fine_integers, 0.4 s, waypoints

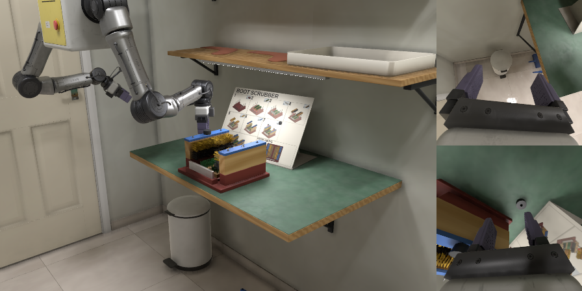R 406 -244 131, 0 0 -100, 69 72 0, 54. L 318 288 205, 72 -26 -65, -34 -94 -1, 92. Base. Camera -617 -1698 638, 57 76 -31, 79 -61 -3
40566,-24420,13133,-11714,-29142,30,5441,31779,28778,20545,26856,-4804,12464,9167,0,0,0

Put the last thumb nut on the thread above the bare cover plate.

45374,-24369,7165,-11718,-29177,-5,5441,31782,28757,20542,26846,-4806,12459,9167,-2,-7,0
